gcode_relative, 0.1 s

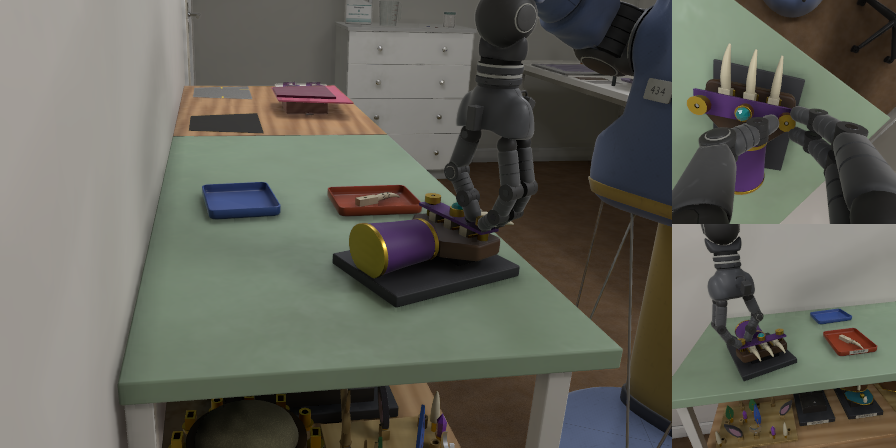R 719 90 921, 0 0 -100, -15 99 0, 13, tips 0 -18 176, 15 18 178, -15 17 178. Camera 1366 750 1225, -49 -80 -34, -86 51 3

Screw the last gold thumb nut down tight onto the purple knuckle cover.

G91 G1 X0.0 Y-0.1 Z0.0 A-0.2 B0.4 C-10.4 S0.5
